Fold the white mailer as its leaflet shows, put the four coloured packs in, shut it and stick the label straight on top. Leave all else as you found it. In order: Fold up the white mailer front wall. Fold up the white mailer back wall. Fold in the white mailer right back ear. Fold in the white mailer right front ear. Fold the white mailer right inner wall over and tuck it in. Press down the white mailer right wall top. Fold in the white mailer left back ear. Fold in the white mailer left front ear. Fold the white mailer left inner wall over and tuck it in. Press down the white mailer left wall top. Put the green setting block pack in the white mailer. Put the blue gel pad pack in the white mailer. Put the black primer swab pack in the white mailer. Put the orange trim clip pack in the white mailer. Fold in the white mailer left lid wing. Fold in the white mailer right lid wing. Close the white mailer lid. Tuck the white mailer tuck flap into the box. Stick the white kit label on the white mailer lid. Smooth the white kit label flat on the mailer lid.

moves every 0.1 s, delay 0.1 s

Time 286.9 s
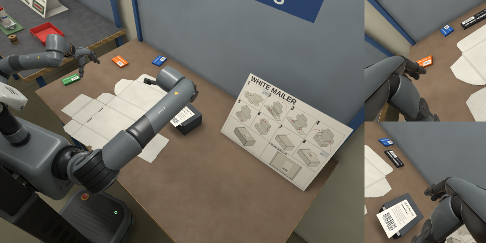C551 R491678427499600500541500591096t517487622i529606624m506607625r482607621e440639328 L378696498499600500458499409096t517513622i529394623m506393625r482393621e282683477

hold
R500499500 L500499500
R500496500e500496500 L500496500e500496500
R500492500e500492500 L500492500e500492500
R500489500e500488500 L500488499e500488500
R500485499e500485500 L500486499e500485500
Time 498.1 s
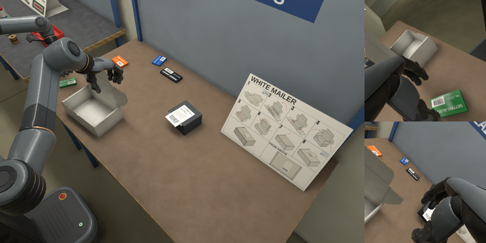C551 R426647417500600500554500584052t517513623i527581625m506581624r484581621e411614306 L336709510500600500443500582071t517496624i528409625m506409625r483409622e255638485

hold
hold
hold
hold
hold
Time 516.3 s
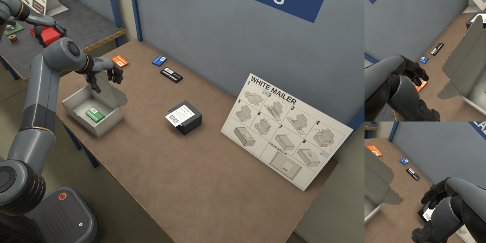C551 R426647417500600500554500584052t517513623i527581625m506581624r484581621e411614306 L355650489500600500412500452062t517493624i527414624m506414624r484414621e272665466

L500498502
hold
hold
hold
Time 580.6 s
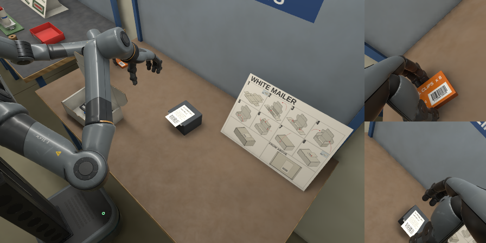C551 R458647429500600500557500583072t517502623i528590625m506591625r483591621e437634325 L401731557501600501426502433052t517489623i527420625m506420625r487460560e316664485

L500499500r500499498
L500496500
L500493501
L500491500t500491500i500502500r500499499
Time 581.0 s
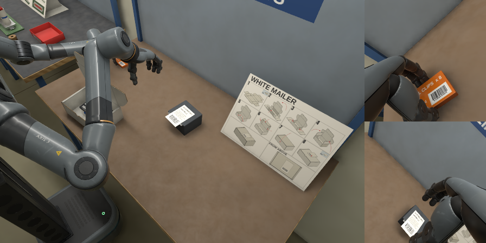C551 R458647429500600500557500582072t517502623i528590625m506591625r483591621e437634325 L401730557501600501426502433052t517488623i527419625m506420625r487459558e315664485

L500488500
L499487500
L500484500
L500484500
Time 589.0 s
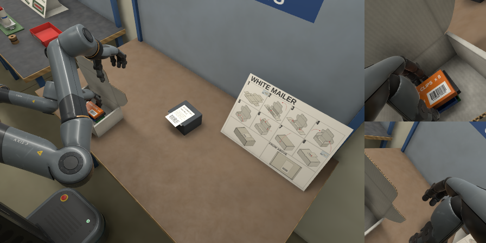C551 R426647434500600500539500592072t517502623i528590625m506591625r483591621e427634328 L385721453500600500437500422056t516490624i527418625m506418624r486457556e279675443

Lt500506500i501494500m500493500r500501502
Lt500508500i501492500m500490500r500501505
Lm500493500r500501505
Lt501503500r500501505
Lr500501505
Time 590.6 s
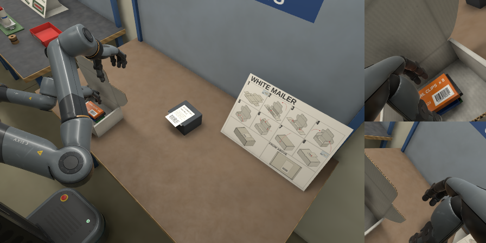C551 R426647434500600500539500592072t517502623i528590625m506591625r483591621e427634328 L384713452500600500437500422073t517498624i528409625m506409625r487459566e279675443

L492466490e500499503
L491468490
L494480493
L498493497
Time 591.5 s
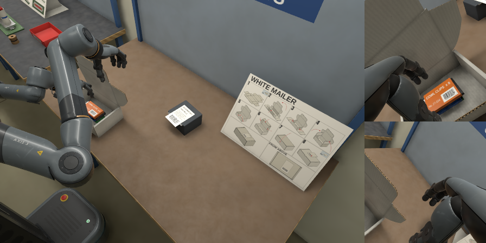C551 R426647434500600500539500592072t517502623i528590625m506591625r483591621e427634328 L380699448500600500437500422073t517498624i528409625m506409625r487459567e279675444

Lt500511499i501489499m500489500r500492537
Lt500512498i501491499m500487500r497455551
Li501493499m500490500r495439538
Lr496451514
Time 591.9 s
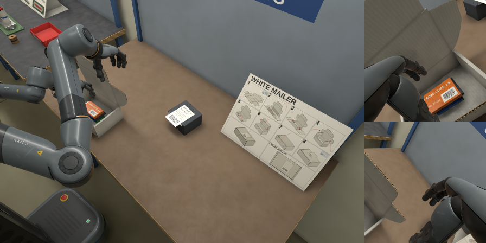C551 R426647434500600500539500592072t517502623i528590625m506591625r483591621e427634328 L380699448500600500437500422096t517510622i529397624m506396625r486435617e279675444

Lt500502500r498475500
Lr499488498
hold
R500500500501500501500t500504500i500497500m500497500r500497500 L497499502500500499500t500497501i500502501m500502500r500501499
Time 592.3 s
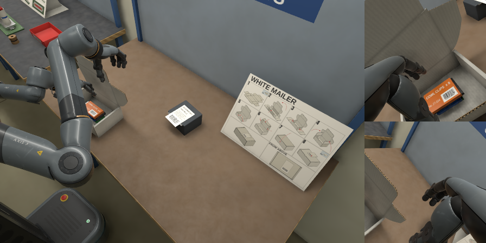C551 R426647434500600500539500592072t517502623i528590625m506591625r483591621e427634328 L380699448500600500437500422096t517513622i529394624m506393625r482395622e279675444

R504504502504501507500t500510500i499492500m500492500r501492500 L482494512497501497500t500493502i500504501m500505500
R508507503507502513500t500513500i499488500m500488500r501488500 L465488524494501494500t500491502i499507501m500507500r501506500
R509508503508503516500t500512500i499488500m500488500r501488500 L456485530492501492500t500489501i499509500m500511500r501509500
R509508504508504516500t500511500i499488500m500488500r501488500 L454485531492501492500t500493500i499508499m500512500r501512500
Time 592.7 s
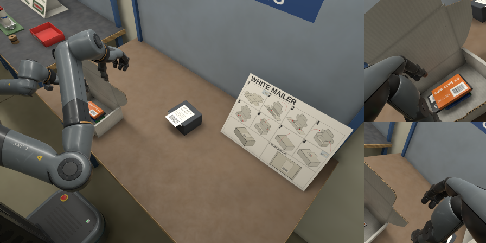C551 R428649435487599507540499591052t517513623i527580625m506581625r484581621e426637326 L371696455506600495436500423087t517505624i528403626m506400625r483400621e269674445

R510509504509504516500t500508500i500495500m500494500r500495500 L455486530492501493500t500491499m500512500r501511500e443484501
R511510503509503516500t500502500i500496500m500495500r500496500 L458486530492501493500t500490500i499506499m500512500r501511500e446481498
R511511503509503516500t500502500r500498500 L461485530492502492500t500489500i499510500m500512500r501512500
R510510503509503516500i500497500 L465484530492502492500t500488500i499511500m500511500r501512500
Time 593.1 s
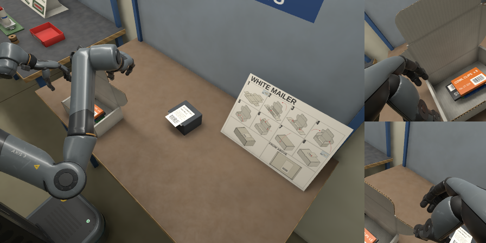C551 R432652437464591520545498589035t517521624i526572625m506572625r485573621e421644324 L353689467517597483434498425062t517493624i527413625m506416625r484415621e245668444

R509510503509503516500t500506499i500495499m500498499 L473483531492501491500t500490500i499511500m500505500r500505500
R509510504508503516500t500501500i500499500m500500499 L482482532491501491500t500491500i499510500m500505500r500505500
R510511504508503516500i500502500 L493481533490501490500t500498500i499505500m500505500r500505500
R510511504509503516500m500501500 L503479533489502489500t500497500i500504500m500505500r500505500
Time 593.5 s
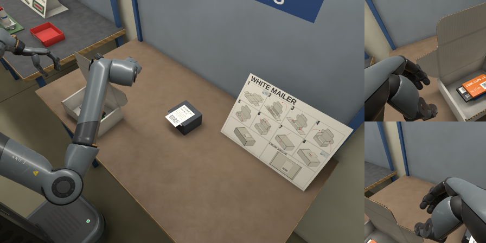C551 R435656439445577533550498587029t517524623i526569625m506570624r485571621e417651324 L343682479530591470432498427038t517480624i526427625m506425625r485425621e231660443

R510511504508503516500 L513477532488502488500t500500499m500501500r500503500
R508510503507503515500 L520476532488502487500t500495499i500505499m500501499
R505506502505502509500 L525476532487502487500t499500500i500501500m500501500
R502502501502501503500 L527476532487502487500t500497500i500502500m500502500
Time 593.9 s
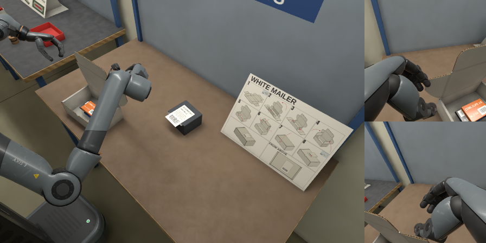C551 R438660441431558543553500584032t517523624i526571625m506571624r485571621e412657326 L349671493544577454429499430032t517478623i526431624m506428624r485429621e235659451

L527476532488502486500t500499500i500499500m500501500
L525478529489502487500t500499500i500499500
L516486518493501492500
L506495506
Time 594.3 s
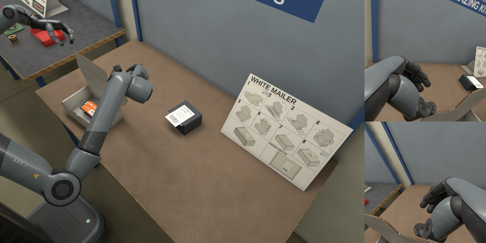C551 R439660441431557544554500584032t517523624i526571625m506571624r485571621e412658326 L361661505555558440426500433031t517477623i526430625m506430624r485429621e249659460

hold
hold
hold
hold
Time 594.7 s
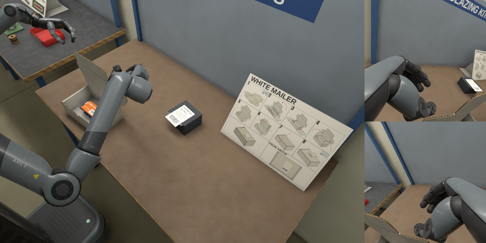C551 R438659441431557544554500584032t517523624i526571625m506571624r485571621e412658326 L361660505556558440426501432031t517477623i526430625m506430624r485429621e252659461

hold
L500501500
hold
hold
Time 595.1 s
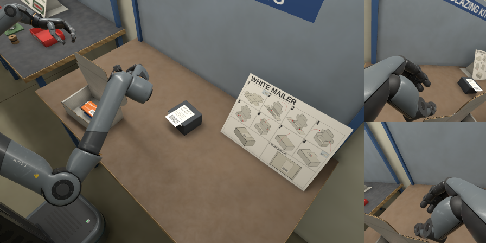C551 R439660441431557544554500584032t517523624i526571625m506571624r485571621e412658326 L361661506556558440426500432031t517477623i526430625m506430624r485429621e251659461

hold
hold
Le497497503
Le490487508
L499500501e484479512
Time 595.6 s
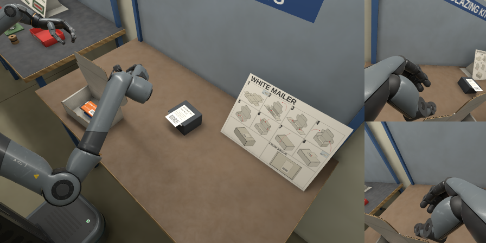C551 R439660441431557544554500584032t517523624i526571625m506571624r485571621e412658326 L361661505556558440426500432031t517477623i526430625m506430624r485429621e251658461

Le483475513
Le485474513
L499499501e488477510
Le494488505
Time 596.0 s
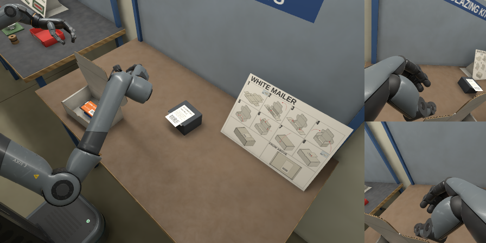C551 R439660441431557544554500584032t517523624i526571625m506571624r485571621e412658326 L361661506555558440426500432031t517477623i526430625m506430624r485429621e244648467

hold
hold
hold
Re505492494
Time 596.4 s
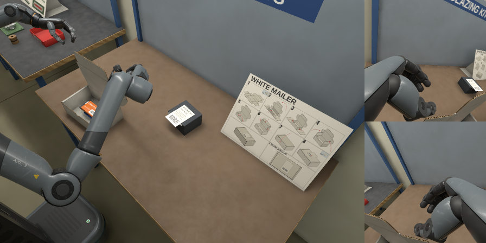C551 R439660441431557544554500584032t517523624i526571625m506571624r485571621e412658326 L361661506555558440426500432031t517477623i526430625m506430624r485429621e243645468

Re511482487
Re514475484
Re514474485
Re513473487
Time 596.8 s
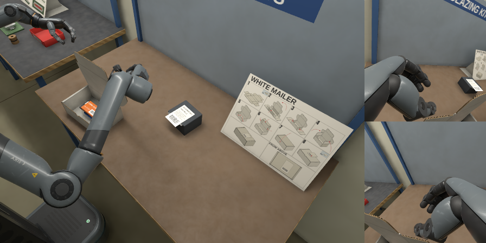C551 R438660441431557544554500584032t517523624i526571625m506571624r485571621e416652322 L361661506555558440426500432031t517477623i526430625m506430624r485429621e243645468

Re509479491
hold
hold
hold
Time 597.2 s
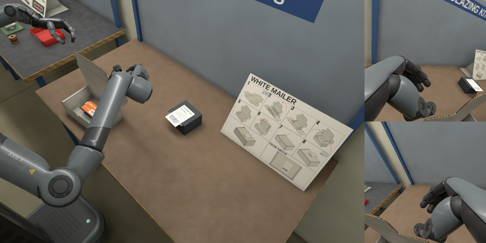C551 R439660441431557544554500584032t517523624i526571625m506571624r485571621e420643319 L361661506555558440426500432031t517477623i526430625m506430624r485429621e243645468

hold
R500502499 L500502499
R500508499e500507499 L500508500e500508500
R500516500e501516500 L500516500e500516500
R500523501e500522500 L500523500e500522500
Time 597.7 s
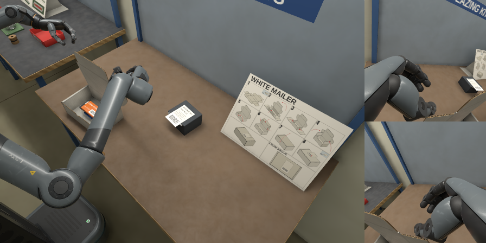C551 R439661441431557544554500584032t517523624i526571625m506571624r485571621e419644318 L361662506555558440426500432031t517477623i526430625m506430624r485429621e243647468

R500527501e499524500 L500527500e500524499
R500525500e499523500 L500526500e500523499
R500520499e500521500 L500521500e500521500
R500519499e500521500 L500520499e500521500
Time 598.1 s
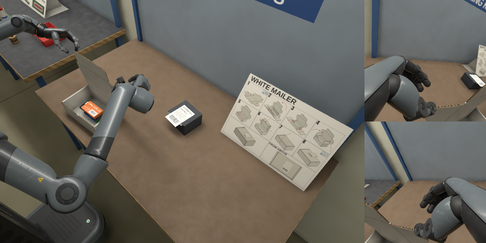C551 R439673441431557544554500584032t517523624i526571625m506571624r485571621e419654319 L361674506555558440426500432031t517477623i526430625m506430624r485429621e243656467

R500520500e500521500 L500520500e500521500
R500519500e500520500 L500519500e500520500
R500515500e501518499 L500514500e499518501
Re501511499 L500507500e499511501
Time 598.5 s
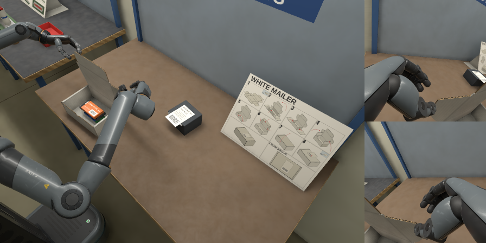C551 R439681441431557544554500584032t517523624i526571625m506571624r485571621e419663319 L361683506555558440426500432031t517477623i526430625m506430624r485429621e243665468

R499501500
hold
hold
hold
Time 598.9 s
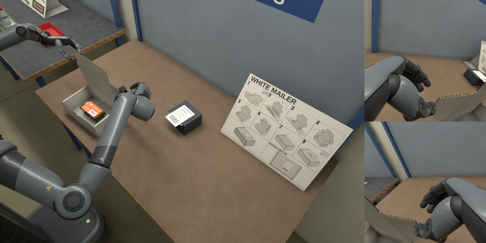C551 R438682441431557544554500584032t517523624i526571625m506571624r485571621e420666319 L361683506555558440426500433031t517477623i526430625m506430624r485429621e243668468

R496504503t500502500i500498500m500499500r500498500 L504502493499500500500t500498500i500502500m500502500r500503500
R490507506t500504500m500500501r501494500 L508504486t500497500m500501500r501506500
R485509507t501513497i499493498m500497499 L511507483t501487497i499507498m500503499
R483509508t500504500i500496500m500496500 L511508483t500497500i500504500m500504500r500504500
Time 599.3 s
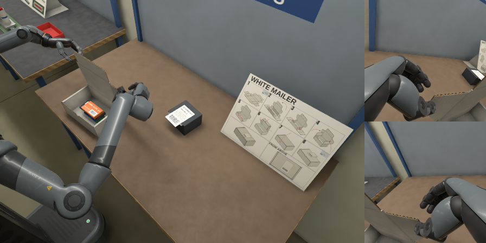C551 R436684443431557544554500584028t517526623i526569624m506570625r486567621e419667319 L363685502555557439426500432027t517474623i525432625m506431624r486433621e243669468

R482510509t500502500i500497500m500495500r500496500 L511509483t500498501i500503501r500504500
R483509509t499499501i500499501m500494501r500495500 L511509484i500502501m500503501r501506500
R488506506t500502500i500497500r500495500 L508507489t500498501i500505500m500504501
R494504503i500496500m500495500 L504504494t500496500i500505500m500505500
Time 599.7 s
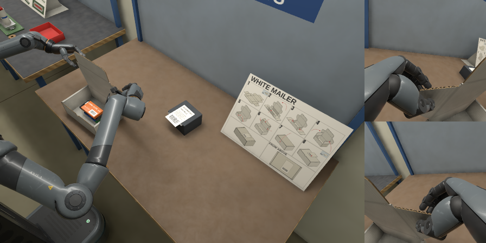C551 R428688446431557544554500584018t517530623i525565624m506564625r486562621e418669320 L368688495555557439426500432018t517470624i525437625m506435625r486439621e244671466

Rt500503500i500496500 Lt500496499i500503499m500501499
R499500500i500497501 Lt501489497i499506498m500503499
Ri500499500m500499500r500497500 Lt500499500i500503500m500502500r500502500
Rt501511497i499493498m500495499 Lt500499501m500504501
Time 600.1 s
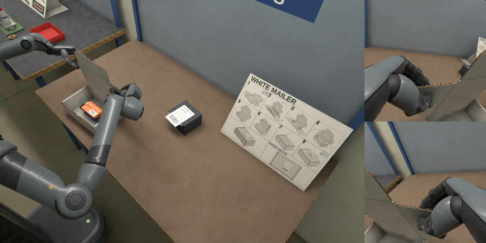C551 R428688447431557544554500584011t517533623i525561625m506560625r486560621e418669320 L369689494555557439426500432005t517463622i524443624m506439624r486441621e244672466

Rt500503501i500497500m500497500 Lt500499500i500499500m500500499r500504500
Rt500505499i500496499m500498499 Lt501484495i499508497m500504498r500501500
Rt501513495i499492497m500497498r500497499 Lt503475490i499514495m500507497
Rt502518493i499489496m500494498 Lt503480492i499511496r500505498
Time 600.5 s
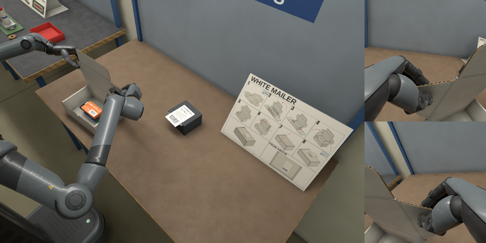C551 R428688447431557544554500584001t517539623i524556624m506557624r487557621e418669320 L369689494555557439426500432000t517460622i524445624m506443623r486442622e244672466

Rt502517493i499488496m500493498r500497499 Lt503480491i499513495r501507497
R499500499500501500500t503522490i499485494m500492497r500496498 L499500499500498500500t504477488i499514493m500506497
R498500498500504500500t504524488 L497500497500495500500t504475488i499515493m500507497
R496501494500510500500t504525488i499485493m500492496r500497499 L495500493500489500500
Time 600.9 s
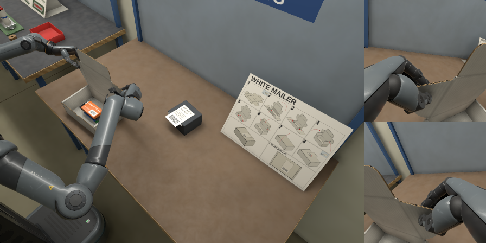C551 R428688447431557545555500584000t517541622i524554624m506555624r487556620e418669319 L369689494557557441428500431000t517459622i524446624m506444623r487443621e244672466

R492501492500515500500 L493501490500484500500
R490501490500517500500i499484493 L492501487500482500500
R489502491500517500500 L493501486500482500500
R489502493500517500500 L495501486499482500500
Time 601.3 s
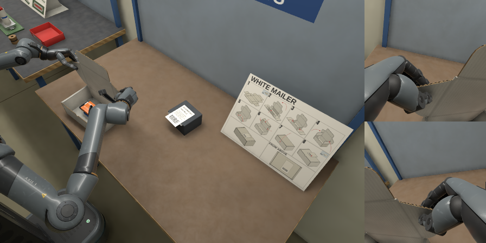C551 R425688444443558559572500570000t517541622i524554624m506555624r487556621e414670312 L366689491569558456446500416000t517459622i524446624m506444623r487444621e238675459

R488502495500518501500 L497502486499481500500
R487503495500519501500 L498502485499481500500
R486503496500518501500e459535506 L500502484499481500500
R485503498500518501500e459532511 L502501483500482500500
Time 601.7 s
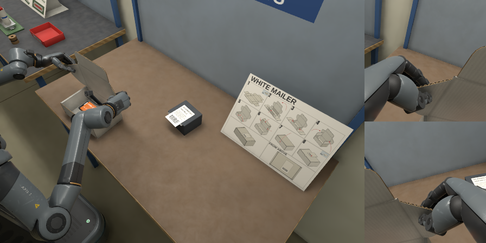C551 R422689441461558572588500548000t517541622i524554624m506555624r487556621e399684309 L363689487578558477472500404000t517459622i524446624m506444623r487444621e239689443

R484503500500519500500e458530516 L505501483500482500500i499516493r500504499
R482503502500519500500 L507501482500482500500
R481502504500518501500 L509501482499482499500e528517466
R480503507500518501500 L511501481499482499500e530513470
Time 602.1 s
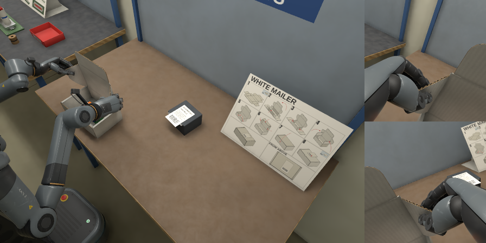C551 R418689439483558580598499521000t517541622i524555624m506554623r487554620e382696314 L363690483582558500500500400000t517459622i524444624m506445623r487447620e249700426

R479503509500518500500 L514501481500482500500m500505498r500502499e531510476
R478503513500518501500 L518501480500483500500e531507491
R478502517501516501500t502519492i499485494m500495498r500499500e481509532 L522500481500485500500t502481491i499515494m500504498r500501500e528503507
R483502517501508501500t500506498i499494498m500497499e495504521 L520500486500493500500t500494498i499507498m500502499r500499500e520501511
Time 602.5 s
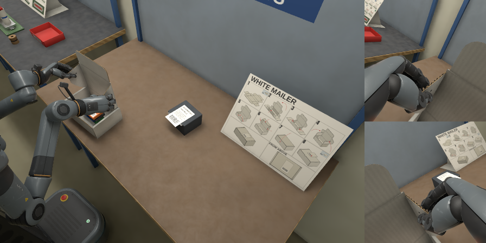C551 R412689441508558581600499491000t519541622i525559625m506556624r487553620e366703325 L366690478578558525531500405000t519458622i525440625m506444623r487449619e260704416

R490502514500499501500t498498500i500498499m500499499r500501500 L516500493499502499500t498502500i500503499m500501499r500498501e509500508
R496501509500493501500t498497500i500497499m500498499r500503500 L510500497499507499500t498504500i500505498m500503498r500497500
R500501505500491501500i499494499r500502500 L505500500499509500500t498501500i499508498
R504500502500490501500t498500500i499494499m500498499r500502500 L500500503499510500500t499499500i499508498m500503499r500498500
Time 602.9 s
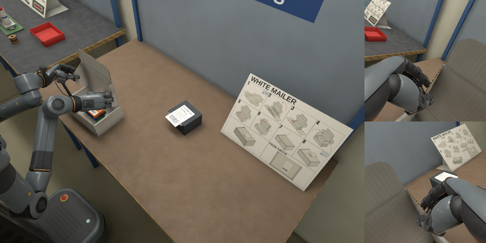C551 R411689444510558581599499488009t520537623i525565626m506559625r487554620e365704331 L369689477577558527533500406011t519463623i525432626m506440624r487447620e265704419

R505500499500489501500t498498499i500497498m500501498r500504500 L497499504500511500500t499503500i500506498m500499499r500494501
R505500496500488501500t498490500i500503498m500509499r499510501 L495499505500512500500t498511500i500500498m500490500r499490501
R506500493500486500500t498494501i500497498m500504500r500505501 L492499505500514500500t497506500i500506498m500495501r499493501
R507500490500484500500t499491501i500502498m500506501r499508501 L488500505500516500500t498508500i500500498m500493501r499491501
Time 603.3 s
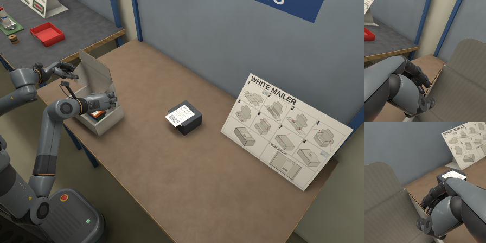C551 R413689443497558582600500503017t518531622i525566625m506563624r486561620e370702326 L368689479580558515519499402020t518470623i525432625m506435624r486439620e259703422

R508499487500482500500i500502499m500504501r499506500e526482467 L485500505500517500500t499504500
R508498486500482500500t500491500i501510499m500510500r499511500e530477466 L484499506500518500500t500508500i501491499m500491500r499490500
R510499487500482500500t500498500i500505500m500503500r500504500e532473467 L485499508500518500500t501503500i500495500m500497500r500496500
R514500491500482501500t500494500i501507501m500506500r499507500 L487500512500518500500t500507500i501492500m500493500r499493500
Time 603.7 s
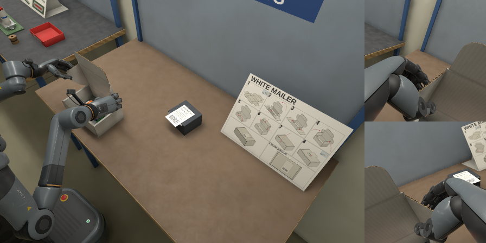C551 R415688438477558578596500529032t517523623i526572623m506571624r485571621e380695313 L362689480582558494493500400032t516477623i526429623m506428624r485429621e245698429

R517500494500482501500t500497500i500502501m500503500r500503500 L489501516499518500500t500504500i500497501m500497500r500497500
R520500495500482500500t500491500i501506501m500508500r499508500 L491501520499518500500t500508500i501493501m500492500r499492500
R522501497500481500500t500497500i500501500m500503500r500502500 L492500522500518500500t500503500i500498501m500498500r500497500
R522500499500481500500t500493500i501506500m500506500r499506500 L494499523500518500500t500507500i501494500m500493500r499493500
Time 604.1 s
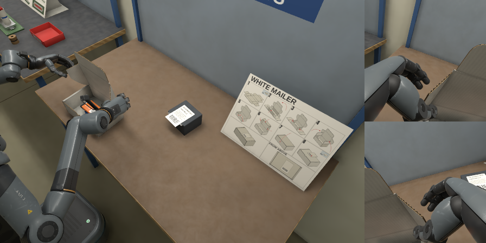C551 R422688435456557569584500554044t517517623i526577625m506577624r485577621e397680303 L358689486577557472466500406046t517484623i526422625m506421625r485422621e232684442

R521499502499482500500t500498500i500502500m500502500r500502500 L497500523500517500500t500502500i500498500m500499500r500498500
R521500508499483500500t500493500i501507500m500507500r499507500 L504500523500517500500t500506500i501494500m500495500r499494500
R520500515499483500500t500498500i500502500m500502500r500502500 L510500523500517501500t500502500i500498500m500499500r500498500
R518499520500483501500t500495500i500505500m500505500r500505500 L515500524500516501500t500505500i500496500m500496500r500496500
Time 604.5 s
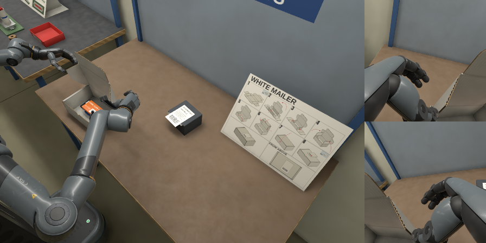C551 R430688437440558555567500574055t517511623i527583625m506582624r484582621e416657304 L358688493567557452442500419055t517489623i527417625m506417625r484417621e227662460

R513499521500483501500 L517500520500516501500m500497500
R505500514500489500500 L512499510500511500500
R500499505500496500500 Lr500499500
hold
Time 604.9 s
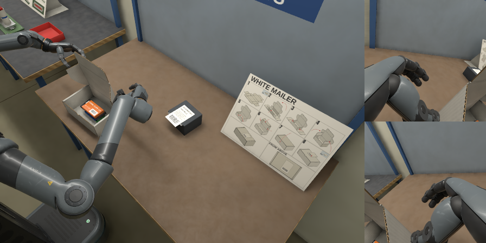C551 R434688443430557542552500586061t517508623i527586625m506586624r484586621e422661318 L364688500557557440428500431061t516492623i527414625m506414625r484414621e238657471

hold
hold
hold
R502502501 L502501501
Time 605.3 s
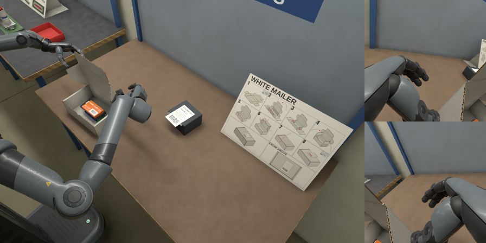C551 R433687443430557542551500586062t517508623i527586625m506586624r484586621e422661318 L363688499557557440428500431062t516493623i527414625m506414625r484414621e238657471

L502500500
R500500500
hold
hold
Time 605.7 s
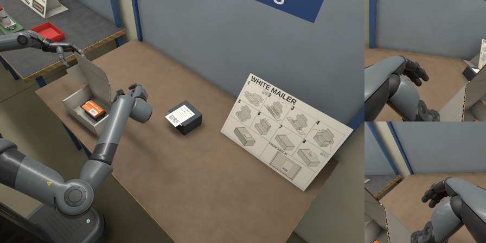C551 R434688443430557542551500586062t517508623i527586625m506586624r484586621e422661318 L364688499557557440428500431062t516493623i527414625m506414625r484414621e238658471

hold
R491501507500493500500 L510501494500508500500
R482501514500486501500 L519501487499516500500
R479501518500483501500 L523501485499518500500
